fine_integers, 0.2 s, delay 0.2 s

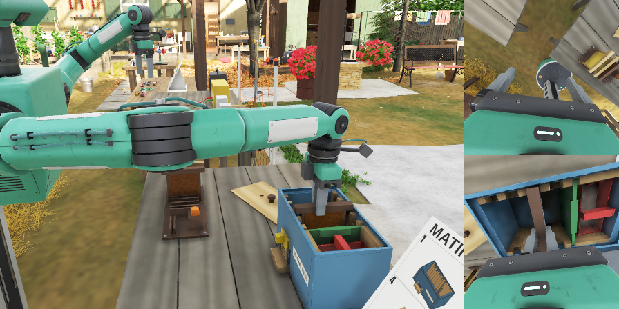R 762 -313 162, 0 0 -100, -9 -100 0, 17. L 382 461 381, 0 0 -100, 34 -94 0, 110. Base. Camera 410 -1004 576, 20 92 -35, 98 -21 -1
76194,-31349,16237,31366,-1393,-72,1715,38165,46128,38130,30899,5487,-14,11000,0,0,0

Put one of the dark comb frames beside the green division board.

76162,-31405,15156,31366,-1261,-85,0,38161,46124,38133,30907,5487,-11,11000,4,3,-2
